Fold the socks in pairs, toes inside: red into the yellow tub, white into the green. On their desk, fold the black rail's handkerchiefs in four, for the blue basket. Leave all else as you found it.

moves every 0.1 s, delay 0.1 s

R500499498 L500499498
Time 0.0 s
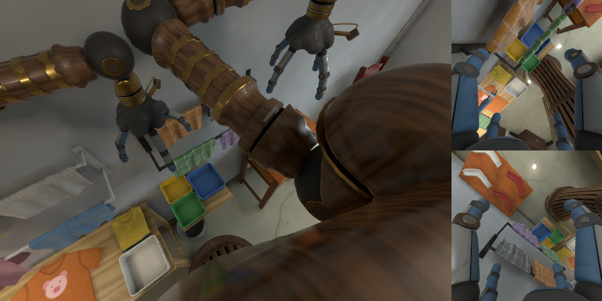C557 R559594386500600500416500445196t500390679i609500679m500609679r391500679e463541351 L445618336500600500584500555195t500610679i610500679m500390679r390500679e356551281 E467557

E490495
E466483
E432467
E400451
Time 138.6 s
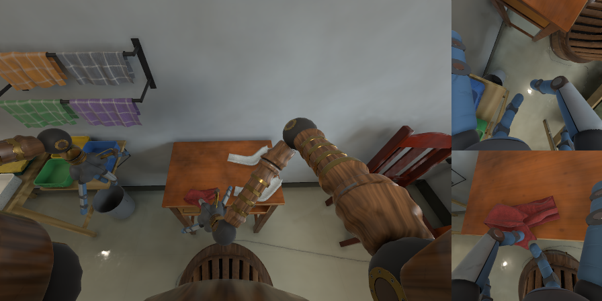C554 R476716321470578554559560446022t500480679i646500657m500521679r355500658e560612348 L369680340508600498596492472028t500524679i646500657m500476679r356500660e326557260 E500554

Rt500505500m500494500
Rt500505500m500494499
Rt500505500m500493499
Rt500506499m500494499
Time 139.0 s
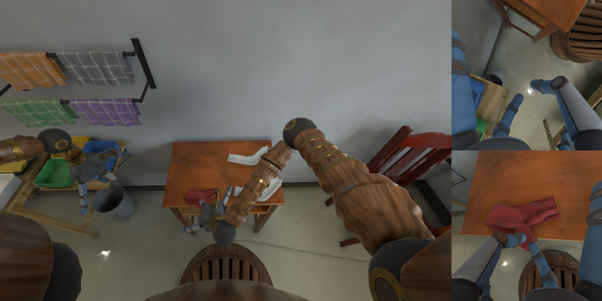C554 R476716321470578554559560446009t500485679i646500657m500514679r355500658e560612348 L369680340508600498596492472028t500524679i646500657m500476679r356500660e326557260 E500554

Rt500503499m500495500
R500502500499500500500t500501499m500494501
Rm500494502
Rm500493500
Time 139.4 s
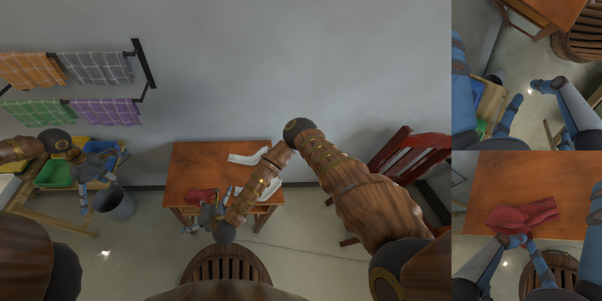C554 R476716321470578554559560446002t500487680i646500657m500508680r355500658e560612349 L369680340508600498596492472028t500524679i646500657m500476679r356500660e326557260 E500554

R499502501t500506497i498500501m500493494r501500501
Rt500511495i493500506m500488490r506500505
Rt500514493i492500506m500484487r508500506
Ri492500506r508500506
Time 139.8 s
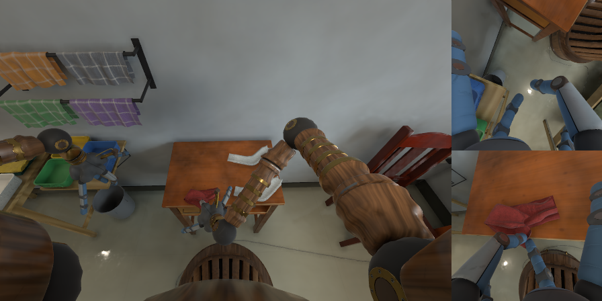C554 R476716321470578554559560446000t500488679i644500659m500507681r356500659e560612349 L369680340508600498596492472028t500524679i646500657m500476679r356500660e326557260 E500554

Ri492500506r508500506
Ri492500505r508500505
R499502501i492500505r508500505
Ri492500505r508500505
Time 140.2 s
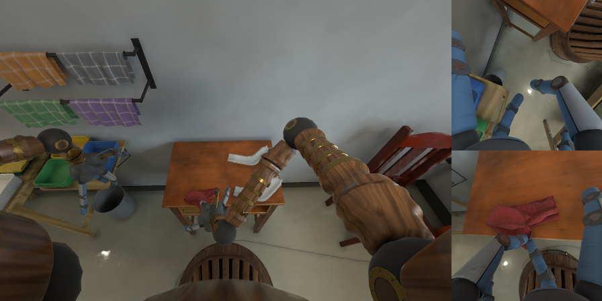C554 R476716321469578554559560446000t500490679i634500667m500509681r366500667e560612349 L369680340508600498596492472028t500524679i646500657m500476679r356500660e326557260 E500554

R498501501i492500504r508500504
Ri493500504r507500504
R498501501i493500504r507500504
R498500501
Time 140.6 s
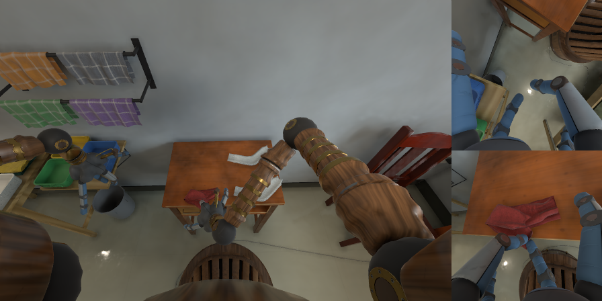C554 R476716321470578554559560446000t500490679i624500672m500509681r376500672e560612349 L369680340508600498596492472028t500524679i646500657m500476679r356500660e326557260 E500554

Ri495500503r505500503
Ri495500503r505500503
R499501501
hold
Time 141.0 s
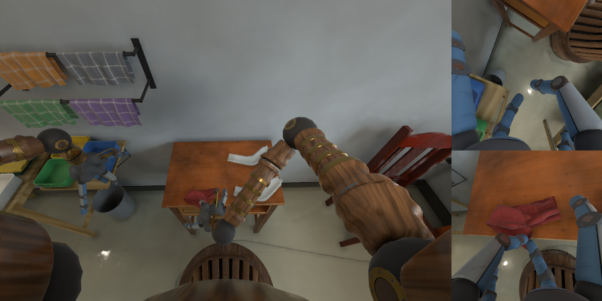C554 R475715321470578554559560446000t500490679i618500676m500509681r382500676e560611349 L369680340508600498596492472028t500524679i646500657m500476679r356500660e326557260 E500554

hold
Rr501500500
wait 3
R498497501498500498500
R497493501496500495500
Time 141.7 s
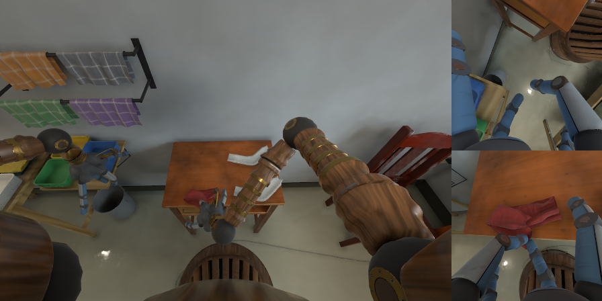C554 R475715321470579554559560446000t500490679i616500677m500509681r385500677e560611349 L369680340508600498596492472028t500524679i646500657m500476679r356500660e326557260 E500554

R497491502496500494500
R497491502495500494500
R496491503494500494500
R496492502494500493500
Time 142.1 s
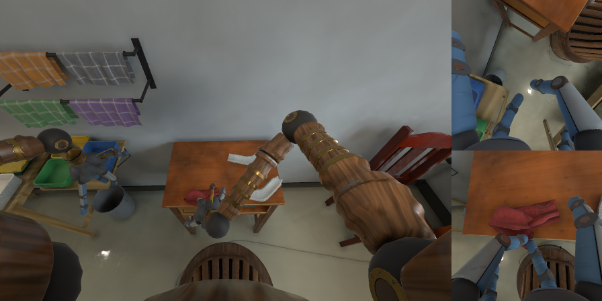C554 R475711321477585548564550442000t500490679i616500677m500509681r385500677e558606351 L369680340508600498596492472028t500524679i646500657m500476679r356500660e326557260 E500555

R496493503494500492500
R494493505493500492500
R493493506492500492500
R493493507492500491500
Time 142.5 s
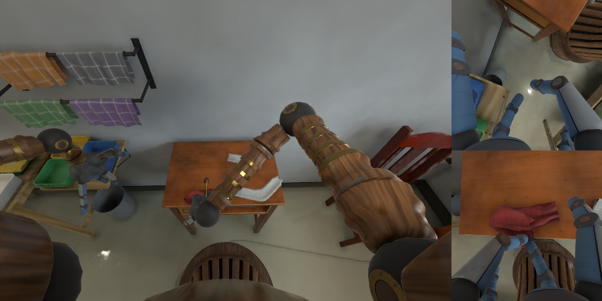C554 R473707322487591539569537438000t500490679i616500677m500509681r385500677e555600353 L369680340508600498596492472028t500524679i646500657m500476679r356500660e326557260 E500554

R492495507492500490500
R492495508492500490500
R492496508492500491500
R491497508492500491500
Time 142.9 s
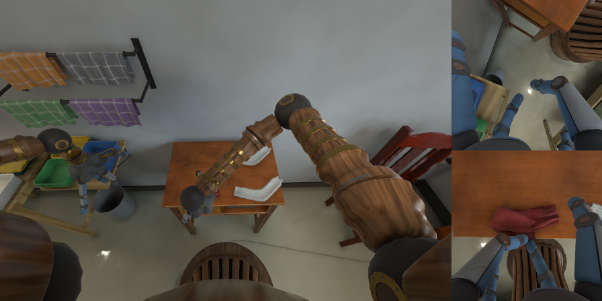C554 R471705325500596528573519434000t500490679i616500677m500509681r385500677e550593355 L369680340508600498596492472028t500524679i646500657m500476679r356500660e326557260 E500554

R491498508492500490500
R491498508491500490500
R490499509491501491500
R490500509492500491500
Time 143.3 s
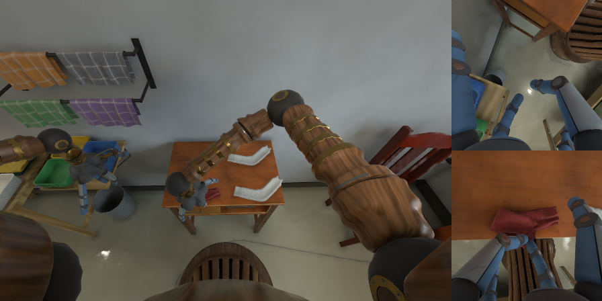C554 R468703327514598516574500433000t500490679i616500677m500509681r385500677e543590355 L369680340508600498596492472028t500524679i646500657m500476679r356500660e326557260 E500554

R491500509492500490500
R491500509492500490500
R490501508492500491500
R490502508492500491500
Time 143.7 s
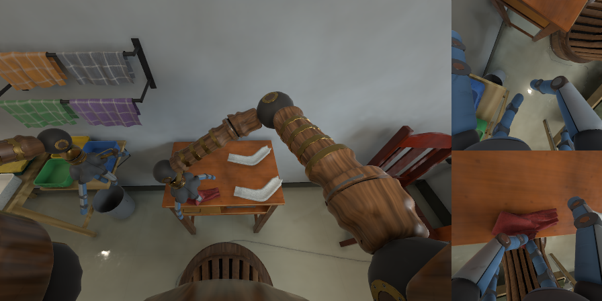C554 R465703330528596503573481434000t500490678i616500677m500509680r385500677e535591353 L369680340508600498596492472028t500524679i646500657m500476679r356500660e326557260 E500554

R490502509493500491500
R490503509493500491500
R490505509493500492500
R490506509493500492500
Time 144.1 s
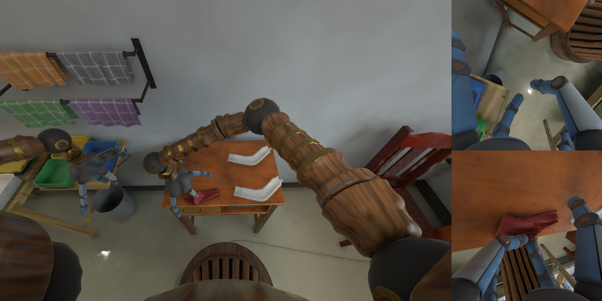C554 R461703333540591492569464437000t500490678i616500677m500509680r385500677e526594350 L369680340508600498596492472028t500524679i646500657m500476679r356500660e326557260 E500554

R491506508493500492500
R491507507494500492500
R492508507495500493500
R493507507495500494500
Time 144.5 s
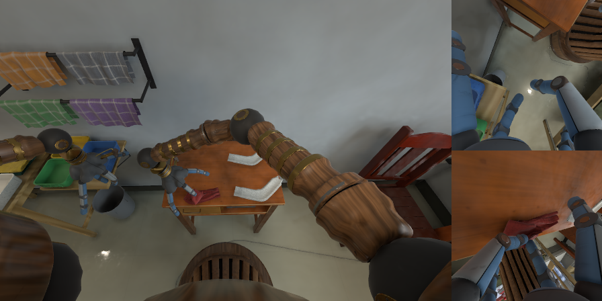C554 R458705336551584483564449442000t500490678i616500677m500509680r385500677e515599344 L369680339508600498596492472028t500524679i646500657m500476679r356500660e326557260 E500554

R494508506495500494500
R494508504496500495500
hold
R499503502500499499500
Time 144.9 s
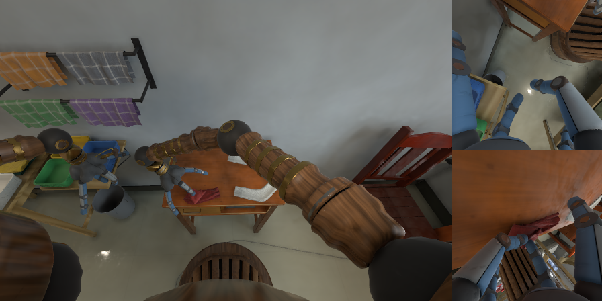C554 R456708338557579477559441446000t500490678i616500677m500509680r385500677e505604338 L369680340508600498596492472028t500524679i646500657m500476679r356500660e326557260 E500554

hold
R499501501
Rr499500500
Rt500505496i508500496m500488492r492500496
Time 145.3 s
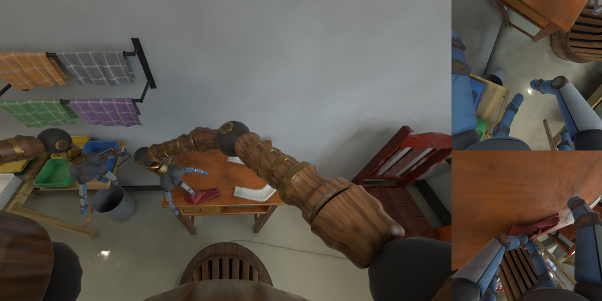C554 R456708338558578477560440446000t500490678i616500677m500509680r385500677e505604337 L369680340508600498596492472028t500524679i646500657m500476679r356500660e326557260 E500554

R499502501t500497499i517500491m500500496r480500489
Rt500492500i523500486m500509498r478500486
Rt500491501i520500486m500511499r479500486
Ri514500489r486500489
